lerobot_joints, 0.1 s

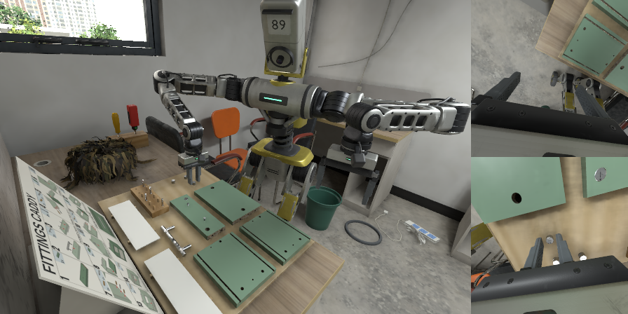R joints 98 49 -125 122 -101 63 -2, 344 -198 32, -1 0 -100, 97 -25 -1, 26. L joints 129 81 -123 126 -82 91 -137, 330 330 190, 0 0 -100, 0 -100 0, 110. Torso joints 354. Base. Camera 949 366 533, -77 -47 -43, -55 83 6
{"right_j1.pos": 97.8, "right_j2.pos": 49.3, "right_j3.pos": -124.6, "right_j4.pos": 122.2, "right_j5.pos": -101.2, "right_j6.pos": 63.3, "right_j7.pos": -1.5, "right_grip.pos": 24, "left_j1.pos": 129.4, "left_j2.pos": 80.7, "left_j3.pos": -123.3, "left_j4.pos": 125.7, "left_j5.pos": -81.9, "left_j6.pos": 91.2, "left_j7.pos": -136.7, "left_grip.pos": 100, "t1.pos": 354.0, "forward.pos": 0.0, "left.pos": 0.0, "turn_left.pos": 0.0}

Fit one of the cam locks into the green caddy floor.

{"right_j1.pos": 97.2, "right_j2.pos": 49.3, "right_j3.pos": -124.9, "right_j4.pos": 121.9, "right_j5.pos": -101.9, "right_j6.pos": 62.8, "right_j7.pos": -1.5, "right_grip.pos": 24, "left_j1.pos": 129.4, "left_j2.pos": 80.7, "left_j3.pos": -123.3, "left_j4.pos": 125.6, "left_j5.pos": -81.9, "left_j6.pos": 91.2, "left_j7.pos": -136.7, "left_grip.pos": 100, "t1.pos": 354.1, "forward.pos": -0.2, "left.pos": 0.0, "turn_left.pos": 0.0}
